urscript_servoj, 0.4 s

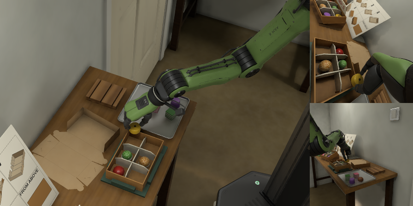R joints 12 18 89 -67 10, 546 -335 900, -4 -20 -98, 98 -22 0, 18, tips 15 23 124, 15 68 126, 7 44 68, -10 41 60. Torso joints 832. Base. Camera 1089 436 2074, -42 -52 -75, -83 54 8
servoj([0.2090, 0.3212, 1.5577, -1.1704, 0.1831])
rq_move(207)
set_thumb([0.015, 0.023, 0.124])
set_index([0.015, 0.068, 0.126])
set_middle([0.007, 0.044, 0.068])
set_ring([-0.010, 0.041, 0.060])
set_torso([0.832])
set_base([0.000, 0.000, 0.0000])

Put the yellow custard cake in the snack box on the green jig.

servoj([0.2269, 0.2841, 1.5154, -1.1332, 0.1266])
rq_move(246)
set_thumb([0.015, 0.029, 0.123])
set_index([0.016, 0.062, 0.125])
set_base([0.000, 0.000, 0.0003])
